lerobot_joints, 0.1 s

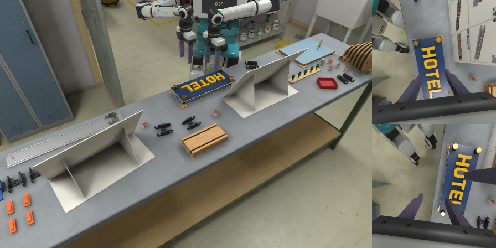R joints 93 36 -79 101 95 -102 115, 449 -150 168, 0 0 -100, 76 65 0, 72. L joints 110 7 -104 75 -68 85 15, 490 0 168, 0 0 -100, 76 65 0, 72. Torso joints 381. Base. Camera 1714 61 940, -69 -12 -71, -16 99 -1
{"right_j1.pos": 93.1, "right_j2.pos": 36.4, "right_j3.pos": -79.2, "right_j4.pos": 101.4, "right_j5.pos": 95.0, "right_j6.pos": -101.8, "right_j7.pos": 115.2, "right_grip.pos": 56, "left_j1.pos": 109.8, "left_j2.pos": 7.3, "left_j3.pos": -103.8, "left_j4.pos": 75.1, "left_j5.pos": -68.1, "left_j6.pos": 84.9, "left_j7.pos": 15.1, "left_grip.pos": 56, "t1.pos": 381.0, "forward.pos": 0.0, "left.pos": 0.0, "turn_left.pos": 0.0}

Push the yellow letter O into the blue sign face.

{"done": true}
